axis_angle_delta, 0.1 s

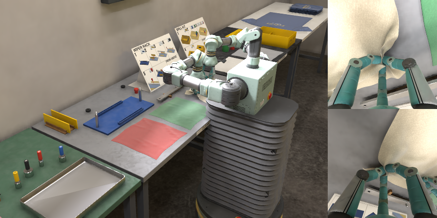R 401 -263 880, 0 0 -100, 0 100 0, 5, tips 0 1 144, 12 9 144, -11 10 144. L 400 -92 834, 0 0 -100, 0 100 0, 3, tips 0 9 143, 9 -5 143, -8 -5 142. Base. Camera -587 1720 1822, 50 -73 -48, -83 -56 0

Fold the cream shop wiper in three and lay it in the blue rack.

right position: 0.0 0.0 0.0; gripper: 1.2; thumb: 0.0 1.9 -1.3; index: -2.1 -1.4 -1.5; middle: 2.1 -1.6 -1.6
left position: -0.1 -0.2 0.1; rotation: -0.85 0.03 -0.53 0.2; gripper: 0.5; thumb: 0.0 -1.7 -1.0; index: -2.0 1.2 -1.4; middle: 1.8 1.1 -1.3
base: 0.0 0.0 0.0
